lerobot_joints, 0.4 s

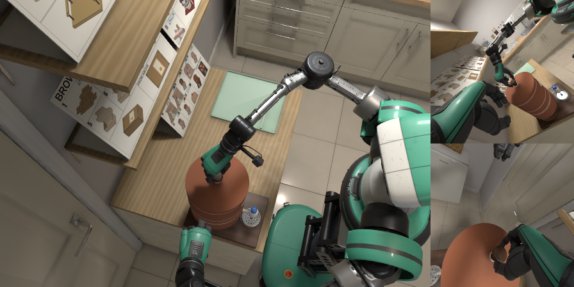R joints 99 23 -91 88 90 -58 14, 506 62 397, -1 0 -100, 61 79 -1, 18, tips 13 23 124, 16 69 125, 7 44 67, -10 40 60, -21 41 54. L joints 64 43 -11 76 99 -110 -59, 485 298 519, 19 -25 -95, -4 97 -26, 24, tips 15 -27 124, 23 -67 125, 6 -66 125, -10 -40 66, -22 -40 59. Torso joints 444. Base. Camera 382 484 1556, 13 -42 -90, -96 -29 0
{"right_j1.pos": 98.8, "right_j2.pos": 23.5, "right_j3.pos": -90.6, "right_j4.pos": 87.5, "right_j5.pos": 89.8, "right_j6.pos": -57.7, "right_j7.pos": 14.4, "right_grip.pos": 19, "right_thumb_x.pos": 13.3, "right_thumb_y.pos": 23.4, "right_thumb_z.pos": 124.0, "right_index_x.pos": 16.1, "right_index_y.pos": 69.2, "right_index_z.pos": 125.1, "right_middle_x.pos": 6.6, "right_middle_y.pos": 43.7, "right_middle_z.pos": 67.4, "right_ring_x.pos": -9.6, "right_ring_y.pos": 39.9, "right_ring_z.pos": 59.8, "right_little_x.pos": -20.8, "right_little_y.pos": 40.6, "right_little_z.pos": 53.9, "left_j1.pos": 63.7, "left_j2.pos": 43.3, "left_j3.pos": -10.8, "left_j4.pos": 76.2, "left_j5.pos": 99.1, "left_j6.pos": -109.9, "left_j7.pos": -59.1, "left_grip.pos": 25, "left_thumb_x.pos": 14.8, "left_thumb_y.pos": -27.3, "left_thumb_z.pos": 124.0, "left_index_x.pos": 23.4, "left_index_y.pos": -66.7, "left_index_z.pos": 125.2, "left_middle_x.pos": 6.2, "left_middle_y.pos": -66.1, "left_middle_z.pos": 125.4, "left_ring_x.pos": -10.1, "left_ring_y.pos": -40.1, "left_ring_z.pos": 65.9, "left_little_x.pos": -21.7, "left_little_y.pos": -39.6, "left_little_z.pos": 59.0, "t1.pos": 443.7, "forward.pos": 0.0, "left.pos": 0.0, "turn_left.pos": 0.0}

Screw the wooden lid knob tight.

{"right_j1.pos": 106.7, "right_j2.pos": 14.1, "right_j3.pos": -98.1, "right_j4.pos": 90.7, "right_j5.pos": 70.0, "right_j6.pos": -77.2, "right_j7.pos": 78.9, "right_grip.pos": 3, "right_thumb_x.pos": 17.5, "right_thumb_y.pos": 38.6, "right_thumb_z.pos": 121.0, "right_index_x.pos": 17.7, "right_index_y.pos": 53.9, "right_index_z.pos": 121.2, "right_middle_x.pos": 6.6, "right_middle_y.pos": 43.7, "right_middle_z.pos": 63.9, "right_ring_x.pos": -9.6, "right_ring_y.pos": 40.9, "right_ring_z.pos": 57.4, "right_little_x.pos": -21.0, "right_little_y.pos": 40.8, "right_little_z.pos": 52.2, "left_j1.pos": 63.9, "left_j2.pos": 43.3, "left_j3.pos": -10.8, "left_j4.pos": 76.0, "left_j5.pos": 99.1, "left_j6.pos": -110.0, "left_j7.pos": -59.0, "left_grip.pos": 25, "left_thumb_x.pos": 15.0, "left_thumb_y.pos": -28.0, "left_thumb_z.pos": 124.0, "left_index_x.pos": 23.4, "left_index_y.pos": -66.6, "left_index_z.pos": 125.2, "left_middle_x.pos": 6.1, "left_middle_y.pos": -66.1, "left_middle_z.pos": 125.4, "left_ring_x.pos": -10.2, "left_ring_y.pos": -40.2, "left_ring_z.pos": 66.0, "left_little_x.pos": -21.0, "left_little_y.pos": -39.7, "left_little_z.pos": 58.5, "t1.pos": 442.9, "forward.pos": 0.0, "left.pos": -0.2, "turn_left.pos": 0.0}
